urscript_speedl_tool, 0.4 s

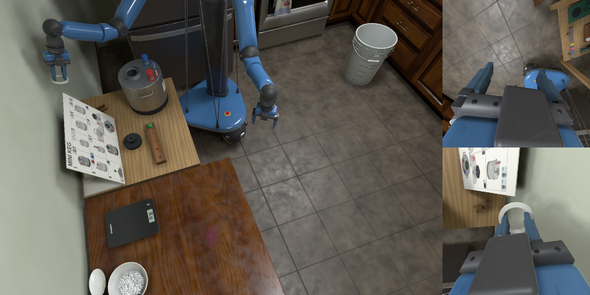R -771 934 972, -25 91 -32, -74 -39 -54, 33. L 185 1166 865, 0 100 0, -96 0 30, 94. Base. Camera 1250, -2 85 53, 100 3 0

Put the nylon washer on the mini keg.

speedl(in_tool([-0.001, 0.000, 0.000, 0.00, 0.00, 0.00]), a=5) # right
rq_move(159) # right
speedl(in_tool([0.000, 0.000, 0.000, 0.00, 0.00, 0.00]), a=5) # left
rq_move(0) # left
set_base([0.030, 0.088, -0.003])
